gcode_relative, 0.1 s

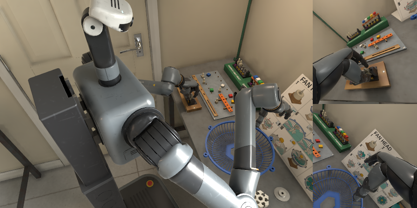R 560 -233 193, 0 0 -100, 100 0 0, 96, tips 17 -13 122, 29 106 123, 6 107 125, -18 107 121. L 476 147 54, 7 -1 -100, -100 -5 -7, 10, tips 17 -28 124, 25 -65 125, 6 -44 74, -13 -40 66. Base. Camera -68 -530 897, 31 62 -72, 86 -51 -7

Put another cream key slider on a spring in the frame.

T2 G91 G1 X6.3 Y-0.4 Z15.7 A0.0 B0.0 C-1.5 S9.5
